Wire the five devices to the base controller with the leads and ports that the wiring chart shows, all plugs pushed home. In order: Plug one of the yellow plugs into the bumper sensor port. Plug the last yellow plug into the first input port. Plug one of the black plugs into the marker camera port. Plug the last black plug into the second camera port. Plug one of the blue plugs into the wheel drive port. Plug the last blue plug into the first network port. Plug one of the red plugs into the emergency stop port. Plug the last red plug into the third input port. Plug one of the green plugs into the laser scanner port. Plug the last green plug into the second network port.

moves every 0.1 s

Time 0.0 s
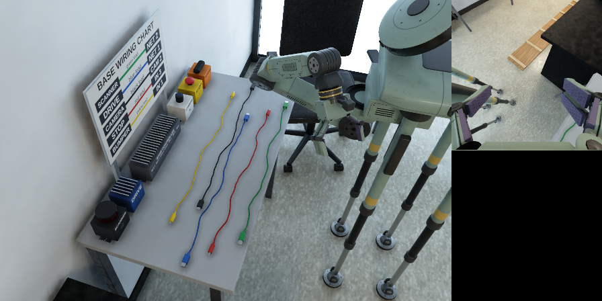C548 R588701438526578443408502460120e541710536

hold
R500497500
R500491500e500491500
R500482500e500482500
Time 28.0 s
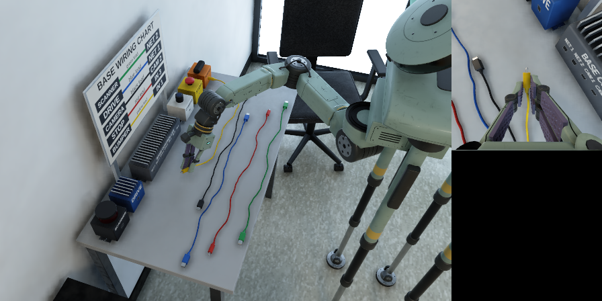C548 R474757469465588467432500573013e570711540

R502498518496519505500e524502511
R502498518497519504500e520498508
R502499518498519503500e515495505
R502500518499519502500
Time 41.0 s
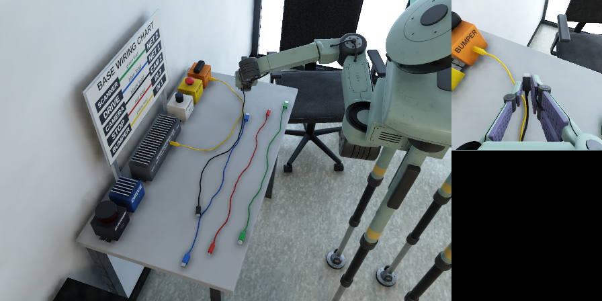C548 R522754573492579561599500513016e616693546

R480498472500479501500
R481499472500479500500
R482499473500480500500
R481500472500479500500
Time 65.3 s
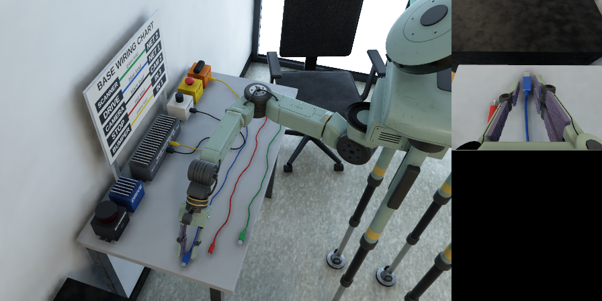C548 R477764391481579442405500531027e532716506

R499504498
hold
hold
R500501499500500500473
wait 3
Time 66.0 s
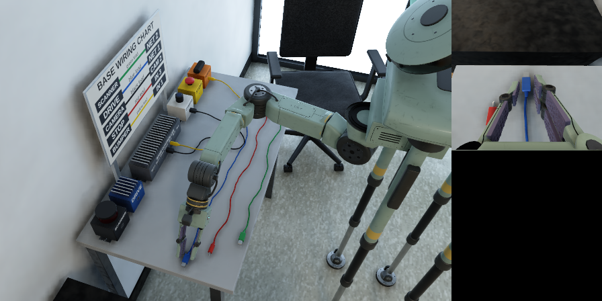C548 R477764390480579442405499532027e532716506

hold
hold
hold
R501501500
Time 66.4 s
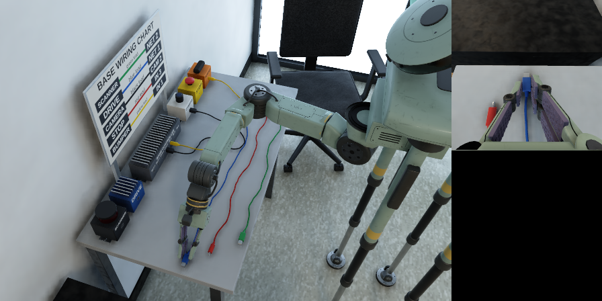C548 R477764390480579442405499532017e532716506

hold
hold
hold
hold
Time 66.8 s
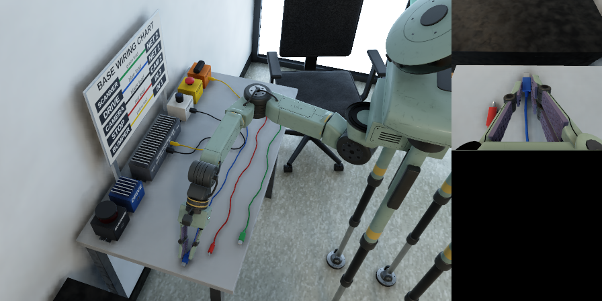C548 R477764390480579442405499531016e532716506

hold
hold
R500495500
R500490501
R497487504500504500500
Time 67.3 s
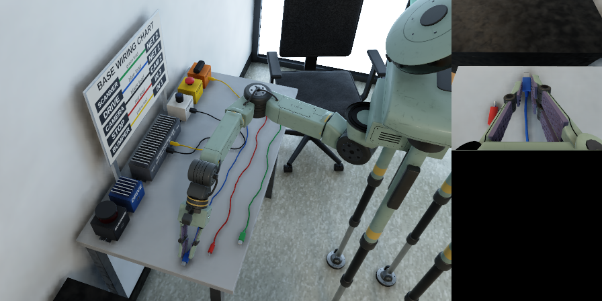C548 R477763391480579442405500531016e532715506

R494488508500509500500
R492489512500514500500
R492488515500517500500
R491489517500519500500
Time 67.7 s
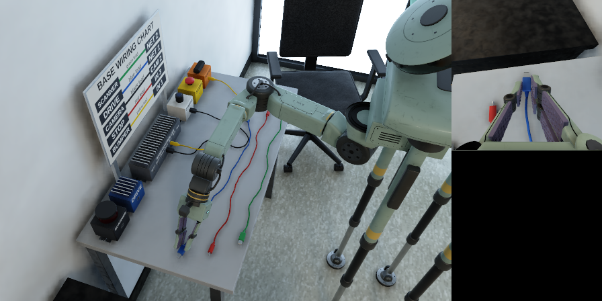C548 R474758395470579446412500548016e534709509

R492491518500519500500
R492494520500520500500
R492495521500519500500
R493496521500519500500
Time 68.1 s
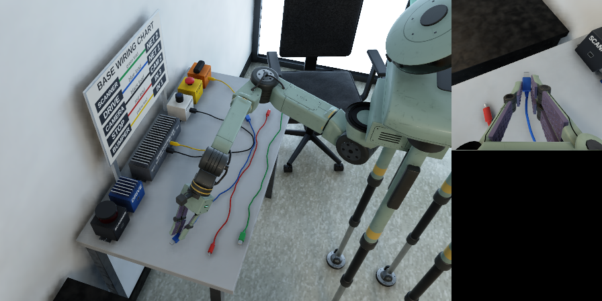C548 R471755403457579456429500570016e537702511

R493497521500519500500
R494499521500519500500
R494499522500519500500
R494500522501519500500
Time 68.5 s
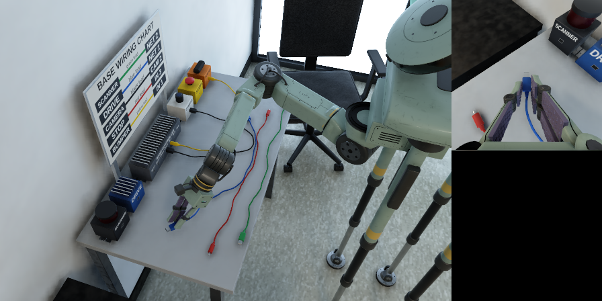C548 R468754412447579469450500587016e539699513

R493500522501520500500
R492501521500520500500
R490501521500519500500
R489500520501519500500
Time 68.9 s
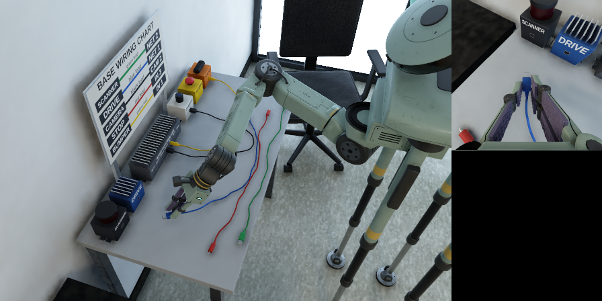C548 R465754421440579485476500597016e539697512

R488500519501519500500e495492490
R486501517500519501500
R484502515500519501500
R484502512500519500500
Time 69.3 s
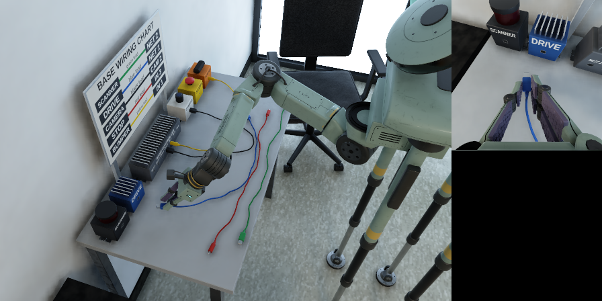C548 R459754428438578502503500600016e537695508

R485501509501519500500
R488501506501517500500
R490501504500514501500
R493501503500509501500
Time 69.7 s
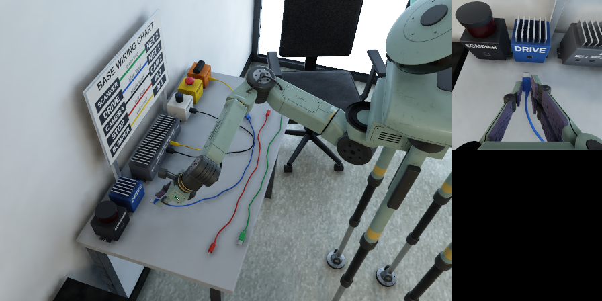C548 R454755431440579517527500596016e532695500

R495500502500505500500
R498500501
R499500500
hold
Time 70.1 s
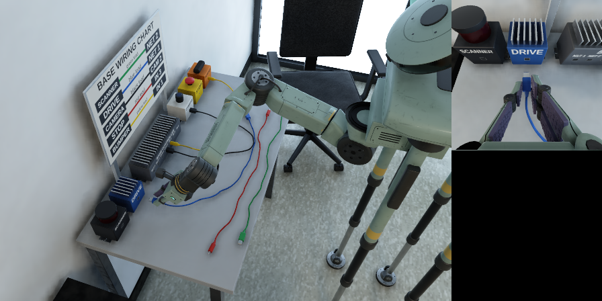C548 R453755432441578520531499595016e531695499

hold
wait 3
R495502502500501501500
R490505504
R486508505500501501500
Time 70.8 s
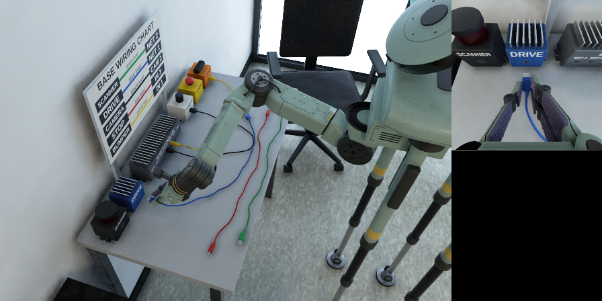C548 R450756433441578520532500595016e531696499

R485508505500501501500
R486506505
R488503505
R491501503
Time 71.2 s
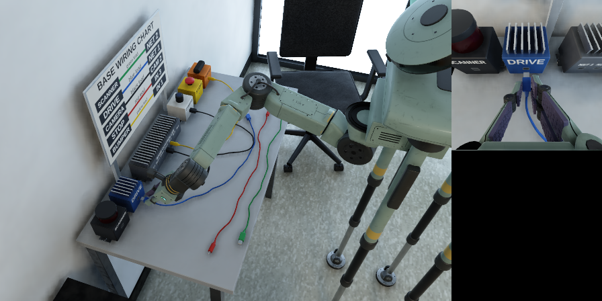C548 R445759435441578521533500594016e530698498

R493500502
R495500501
R496500501
R496500501
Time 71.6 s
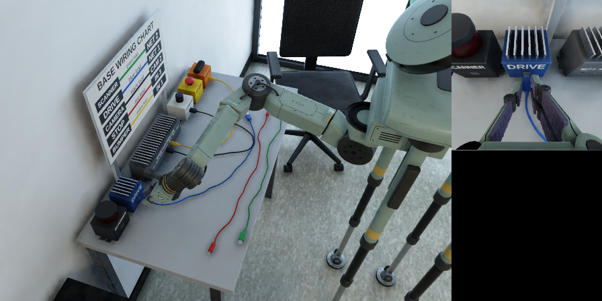C548 R443759435440578521533500594016e529699497

R497500501
hold
R498500501
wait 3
R496500502
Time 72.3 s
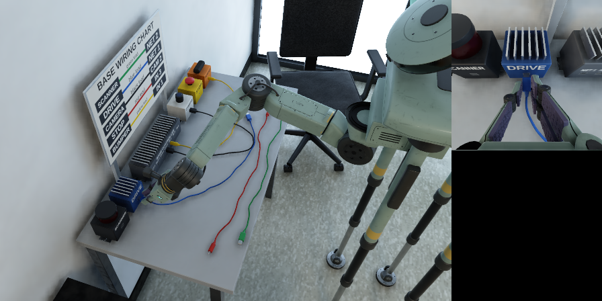C548 R442759435441578521533500594016e529699497

R494500503
R492499503
R492500503
R491500504
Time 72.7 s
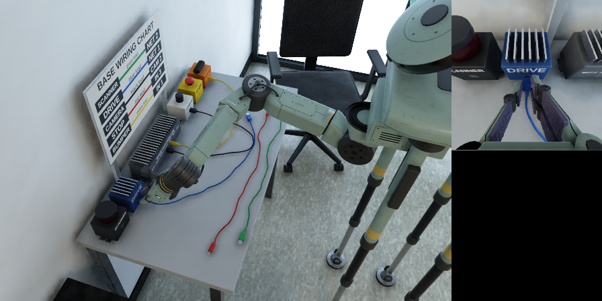C548 R441759436442578521533500594016e529699496

R490500504
hold
hold
R497500502
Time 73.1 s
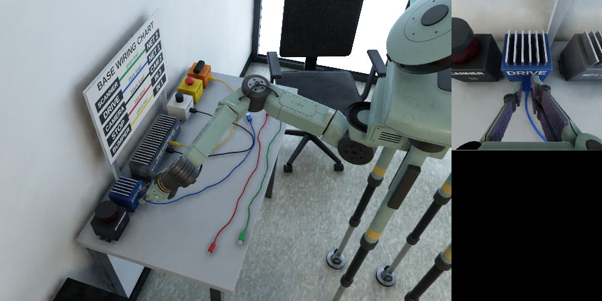C548 R440759436442579521533500595016e529700496

R499500501
R501500501
R501500501
R502500500
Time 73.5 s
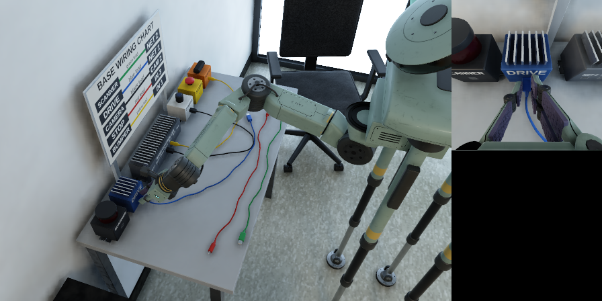C548 R440759436440578520532500595016e529700497

hold
hold
R501499501500501499510
R500499501500501499508
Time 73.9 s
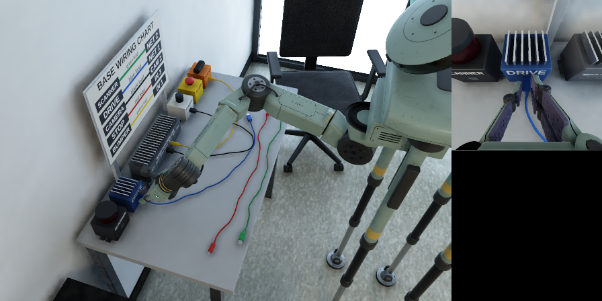C548 R440759436441578521533500594019e529700497

hold
hold
hold
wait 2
R502492499
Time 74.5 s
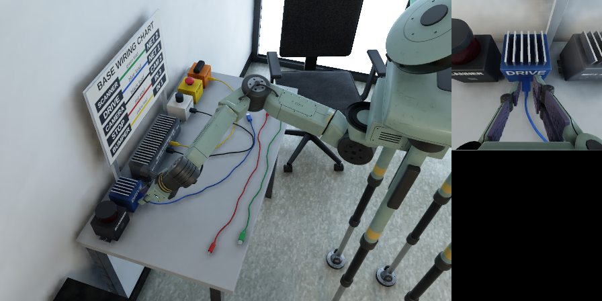C548 R440758436441578521533500594024e529699496

R506483499500500500510
R514475500500503500500
R523474504500507500500
R533477516500511500500
